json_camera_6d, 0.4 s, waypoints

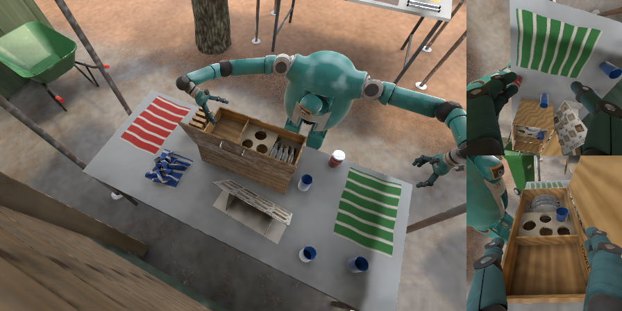R -71 -236 1298, 79 56 26, -42 79 -44, 126, tips 0 -75 146, 12 74 147, -12 74 147. L 814 83 1066, -12 42 90, -27 86 -44, 86, tips 0 52 146, 12 -51 147, -12 -51 146. Base. Camera 1382, -3 -49 -87
{"right": {"position": [-0.071, -0.236, 1.298], "rotation": [0.450, -0.237, -0.861, -0.424, 0.792, -0.439], "gripper": 0.126, "thumb": [0.000, -0.075, 0.146], "index": [0.012, 0.074, 0.147], "middle": [-0.012, 0.074, 0.147]}, "left": {"position": [0.814, 0.083, 1.066], "rotation": [0.955, 0.295, -0.013, -0.271, 0.856, -0.441], "gripper": 0.086, "thumb": [0.000, 0.052, 0.146], "index": [0.012, -0.051, 0.147], "middle": [-0.012, -0.051, 0.146]}, "base": [0.000, 0.000, 0.000]}

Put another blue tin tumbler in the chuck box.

{"right": {"position": [-0.071, -0.235, 1.298], "rotation": [0.450, -0.237, -0.861, -0.424, 0.792, -0.439], "gripper": 0.126, "thumb": [0.000, -0.075, 0.146], "index": [0.012, 0.075, 0.147], "middle": [-0.012, 0.074, 0.147]}, "left": {"position": [0.763, 0.086, 1.083], "rotation": [0.839, 0.520, -0.159, -0.531, 0.721, -0.445], "gripper": 0.079, "thumb": [0.000, 0.049, 0.146], "index": [0.012, -0.048, 0.147], "middle": [-0.012, -0.048, 0.146]}, "base": [0.000, 0.000, 0.000]}
